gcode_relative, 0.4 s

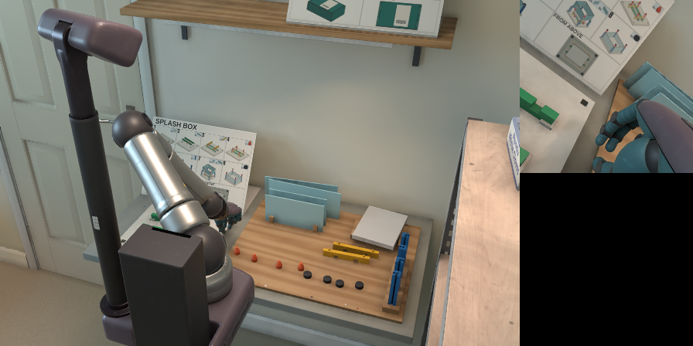R 511 148 82, 11 1 -99, 99 0 11, 13, tips 15 35 124, 24 62 125, 6 63 125, -10 40 65, -22 39 59. Base. Camera -816 -474 1202, 80 30 -53, 35 -94 -1

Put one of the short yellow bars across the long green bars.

G91 G1 X19.8 Y-110.9 Z-1.9 A0.0 B-3.2 C0.8 S19.6
